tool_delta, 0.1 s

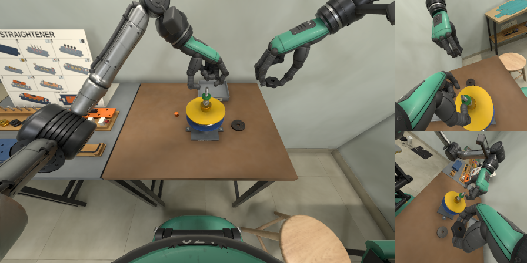R 207 219 340, 0 100 -1, -99 0 14, 35, tips 15 21 124, 24 71 125, 6 70 125, -10 43 56, -22 41 51. L 28 250 345, 4 98 -17, -96 0 -27, 24, tips 17 -19 107, 17 -74 108, 7 -44 74, -10 -40 66, -21 -39 59. Base. Head 0 45. Camera 1269, 0 80 60, 100 0 0

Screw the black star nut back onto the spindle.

R505541495500500488485t501512498i499496499m500495499r500500500l500500500 L500511479500499501499t499501500i500500500m500500500r500500500l500500500 B500500500 E500500
